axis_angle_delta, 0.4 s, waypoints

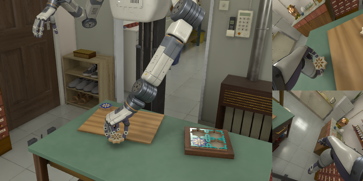R 319 -396 328, 0 0 -100, 100 0 0, 96, tips 15 -12 123, 21 106 124, 4 106 125, -13 107 122, -28 104 102. L 576 237 44, 0 0 -100, -58 81 0, 30, tips 15 -16 124, 16 -77 125, 7 -45 63, -10 -42 56, -22 -42 51. Base. Camera 1331 804 631, -78 -49 -39, -54 84 1

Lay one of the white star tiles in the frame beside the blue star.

right position: 0.0 0.0 0.0
left position: -5.1 5.8 3.0; rotation: -0.15 0.14 0.98 2.3; gripper: 1.5; thumb: 0.1 -1.8 -0.3; index: 0.2 1.7 -0.3; middle: 0.0 0.0 0.0; ring: 0.0 0.0 0.0; little: 0.1 0.1 0.0
